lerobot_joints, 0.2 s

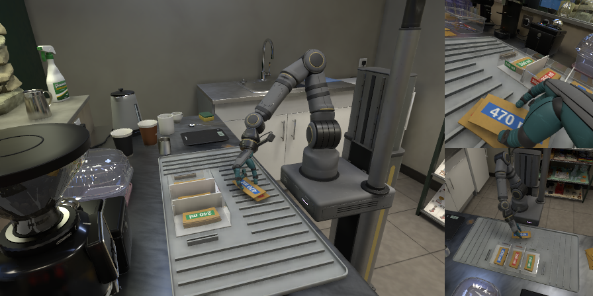R joints -78 -26 -81 141 35 22 -46, 381 95 36, -16 47 -87, 95 31 -1, 28, tips 13 11 104, 13 67 105, 6 37 54. Torso joints 476. Base. Camera 632 835 509, -20 -89 -40, -97 24 -3
{"j1.pos": -78.0, "j2.pos": -26.4, "j3.pos": -81.1, "j4.pos": 140.6, "j5.pos": 34.8, "j6.pos": 21.5, "j7.pos": -46.0, "grip.pos": 35, "thumb_x.pos": 13.1, "thumb_y.pos": 11.2, "thumb_z.pos": 104.5, "index_x.pos": 12.9, "index_y.pos": 66.6, "index_z.pos": 104.9, "middle_x.pos": 5.6, "middle_y.pos": 36.7, "middle_z.pos": 54.5, "t1.pos": 475.7, "forward.pos": 0.0, "left.pos": 0.0, "turn_left.pos": 0.0}

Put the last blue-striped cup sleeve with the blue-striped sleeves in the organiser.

{"j1.pos": -75.6, "j2.pos": -25.8, "j3.pos": -78.5, "j4.pos": 140.3, "j5.pos": 34.6, "j6.pos": 22.7, "j7.pos": -44.9, "grip.pos": 16, "thumb_x.pos": 12.8, "thumb_y.pos": 21.2, "thumb_z.pos": 103.4, "index_x.pos": 13.2, "index_y.pos": 58.3, "index_z.pos": 104.2, "middle_x.pos": 5.6, "middle_y.pos": 37.7, "middle_z.pos": 52.8, "t1.pos": 475.8, "forward.pos": 0.0, "left.pos": 0.0, "turn_left.pos": 0.0}
